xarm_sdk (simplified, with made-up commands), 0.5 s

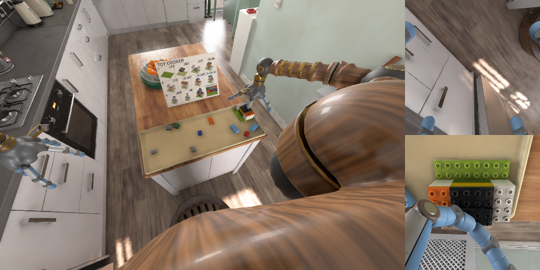R 565 -592 77, 0 1 -100, 68 -73 0, 0, tips 0 -8 163, 138 0 164, 0 8 163, -138 0 163. L 579 502 163, 0 0 -100, 0 -100 0, 195, tips 0 110 179, 110 0 179, 0 -110 179, -110 0 179. Camera 98 -29 763, 48 -22 -85, -42 -91 0
right.set_servo_cartesian([565.3, -592.5, 77.1, -179.9, -0.4, 42.7])
right.set_gripper_position(0)
right.move_thumb(0.0, -8.1, 162.6)
right.move_index(138.3, 0.0, 163.7)
right.move_middle(-0.2, 8.0, 162.8)
right.move_ring(-138.3, -0.2, 163.4)
left.set_servo_cartesian([578.8, 502.5, 163.0, -179.9, 0.1, 0.0])
left.set_gripper_position(850)
left.move_thumb(0.0, 109.7, 178.8)
left.move_index(109.7, 0.0, 178.8)
left.move_middle(0.0, -109.7, 178.9)
left.move_ring(-109.8, 0.0, 178.8)

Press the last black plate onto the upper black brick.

right.set_servo_cartesian([563.9, -592.5, 68.4, -180.0, 0.1, 42.7])
right.move_thumb(0.0, -7.0, 161.1)
right.move_index(131.2, 0.0, 168.6)
right.move_middle(-0.2, 5.2, 160.6)
right.move_ring(-131.7, -0.2, 168.7)
left.set_servo_cartesian([578.9, 502.5, 162.9, -180.0, 0.1, 0.0])
